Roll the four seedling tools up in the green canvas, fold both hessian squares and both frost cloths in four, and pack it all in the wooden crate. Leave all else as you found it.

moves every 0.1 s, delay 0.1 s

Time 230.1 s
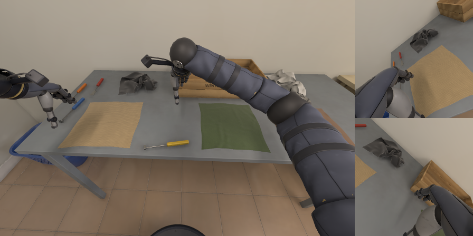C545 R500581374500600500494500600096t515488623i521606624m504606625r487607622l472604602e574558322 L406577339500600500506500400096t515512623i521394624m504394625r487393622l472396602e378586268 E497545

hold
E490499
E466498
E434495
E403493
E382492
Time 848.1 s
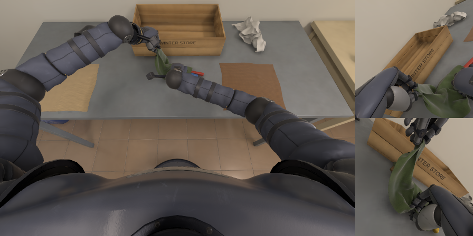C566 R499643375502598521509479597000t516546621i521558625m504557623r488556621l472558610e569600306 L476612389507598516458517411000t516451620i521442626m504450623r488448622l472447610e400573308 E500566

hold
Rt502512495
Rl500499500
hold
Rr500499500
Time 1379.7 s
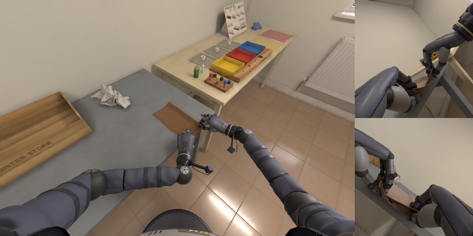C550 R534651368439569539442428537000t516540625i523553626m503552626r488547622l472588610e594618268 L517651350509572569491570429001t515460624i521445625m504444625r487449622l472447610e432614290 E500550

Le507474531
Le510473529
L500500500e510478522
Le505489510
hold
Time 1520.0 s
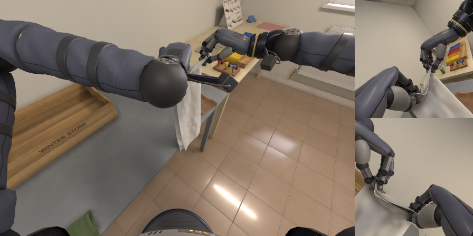C550 R522556370442575531434434535001t516538626i523553626m504554627r487547622l472549609e618528292 L503556348507582557491557419000t515463625i523448626m503450626r488453622l473451609e416523313 E500550

R480511517500501499500 L478510517e476518495
R481512517 L479512517
R480512517500500500500 L479513517
R480514517499500499500 L479514517
R480514518 L478514518
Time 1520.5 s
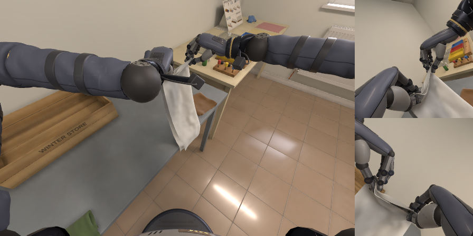C550 R510563380443576530433435536001t516538626i523553626m504554627r487547622l472549609e608531303 L492563358507582557491557418000t515463625i523448626m503450626r488453622l473451609e404532309 E500550

R480515518 L478515518
R480516517500500499500 L479516517499500501500
R480516517 L479517517e484508490
R481515517 L479516517
R481516516500501499500 L479516517
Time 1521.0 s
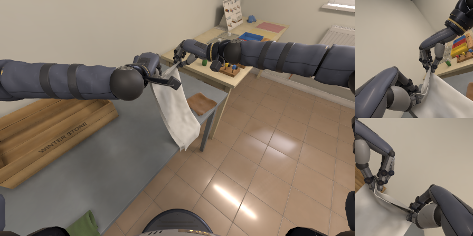C550 R499572389444577530432436536001t516538626i523553626m504554627r487547622l472549609e595537312 L481571368506583556491556418000t515463625i523448626m503450626r488453622l473451609e395538304 E500550

R481516516 L479516517499500500500
R482516516 L480516516
R482515516500500500500 L480516516
R483515516500500499500 L481516515
R483516515 L481516515e493506494
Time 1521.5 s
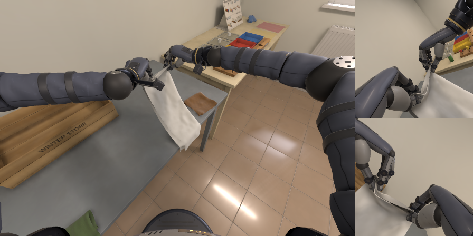C550 R488581398445578529431437537001t516538626i523553626m504554627r487547622l472549609e581544319 L470580377506583555491556417000t515463625i523448626m503450626r488453622l473451609e389544300 E500550

R483517515 L480516515
R483516515 L481517515499500500500
R484516515 L482517515
R484515515 L482517514
R485515513500500499500 L483515513
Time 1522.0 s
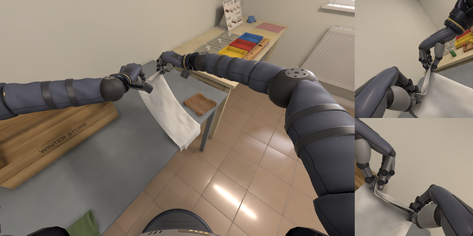C550 R478591406445578529431438537001t516538626i523553626m504554627r487547622l472549609e564553322 L460591385507584554491555417000t515463625i523448626m503450626r488453622l473451609e386549297 E500550

R487513511 L485513511
R491510509500501500500 L488510509
R494507506 L492508506
R498503503 L496503503
L498500501
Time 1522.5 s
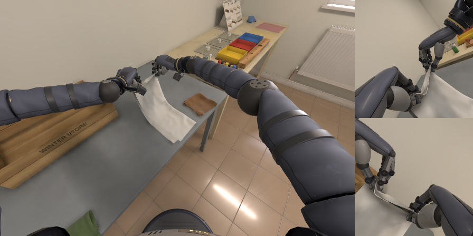C550 R473597411446579529431438538001t516538626i523553626m504554627r487547622l472549609e551559322 L455597390507584554491555417000t515463625i523448626m503450626r488453622l473451609e385552296 E500550

hold
hold
hold
hold
hold
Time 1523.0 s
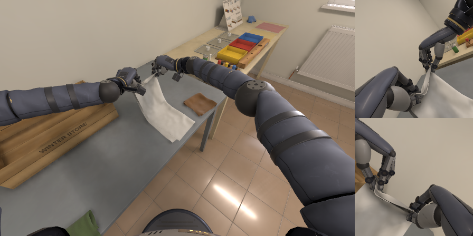C550 R473597411446579529431438538001t516538626i523553626m504554627r487547622l472549609e551559322 L455597390507584554491555417000t515463625i523448626m503450626r488453622l473451609e385552296 E500550

hold
hold
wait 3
R504502497 L503502496
R509506493 L507505492
R514509489501500501500 L513509489e505503505
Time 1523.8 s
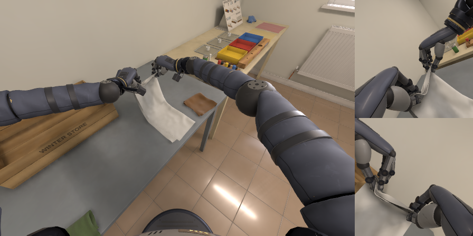C550 R474598410446579529431439538001t516538626i523553626m504554627r487547622l472549609e556559322 L456597389507584555491555417000t515463625i523448626m503450626r488453622l473451609e386553296 E500550

R518511487 L516512486501500500500
R520513485500500501500 L518514484502500500500
R520514484501500502500 L519516483502500500500
R520517483 L519518483502500500500
R521518483501499502500 L519518483502500500500
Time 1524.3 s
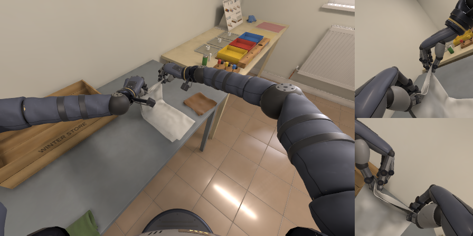C550 R483604403444577531432436537001t516538626i523553626m504554627r487547622l472549609e575563320 L465604381507582557491557419000t515463625i523448626m503450626r488453622l473451609e389558300 E500550

R521518483 L519518483503500500500e511514507
R520519483501500502500 L519519483503500500500e513514508
R519519484501500502500 L518520483503500500500
R519519484501500502500 L517520484503500500500
R518519485501500502500 L517519485502500500500
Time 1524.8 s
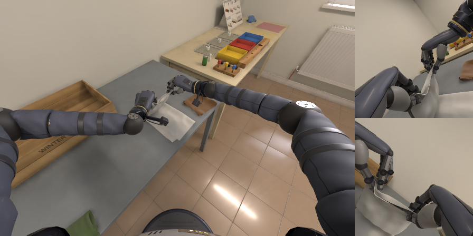C550 R493614394442575532434434536001t516538626i523553626m504554627r487547622l472549609e586572314 L474614373507579561492561422000t515463625i523448626m503450626r488453622l473451609e394566303 E500550

R517520485501500502500 L516519485502500500500
R516518486501499502500 L515519486503500500500
R515517487501499502500 L515518486503500500500e514516504
R514516488501500502500 L514516487503500500500e514514504
R514516488 L513515488502500500500e513514502
